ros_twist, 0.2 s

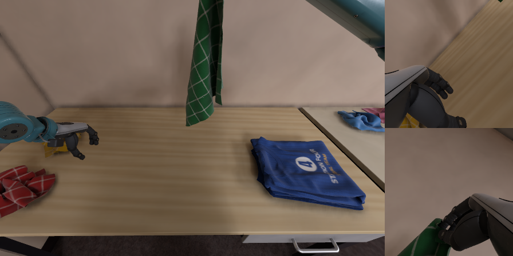R 667 -55 1391, 82 19 -53, 52 12 85, 0, tips 18 41 123, 23 56 125, 4 56 124. L 507 362 962, 0 0 -100, -99 12 0, 50, tips 15 -15 125, 21 -80 126, 4 -79 125. Base. Head 0 40. Camera 165 1 1342, 77 0 -64, 0 -100 0

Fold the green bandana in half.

right_twist: {linear: {x: 0.000, y: 0.000, z: 0.000}, angular: {x: 0.00, y: 0.00, z: 0.00}}
right_gripper: {position: 0.000}
right_thumb: {thumb_x: 0.000, thumb_y: 0.000, thumb_z: 0.000}
right_index: {index_x: 0.000, index_y: 0.000, index_z: 0.000}
right_middle: {middle_x: 0.000, middle_y: 0.000, middle_z: 0.000}
left_twist: {linear: {x: 0.000, y: 0.000, z: 0.000}, angular: {x: 0.00, y: 0.00, z: 0.00}}
left_gripper: {position: 0.050}
left_thumb: {thumb_x: 0.000, thumb_y: 0.000, thumb_z: 0.000}
left_index: {index_x: 0.000, index_y: 0.000, index_z: 0.000}
left_middle: {middle_x: 0.000, middle_y: 0.000, middle_z: 0.000}
cmd_vel: {linear: {x: -0.120, y: 0.224}, angular: {z: 0.02}}
head: {pan: 0.00, tilt: 0.00}
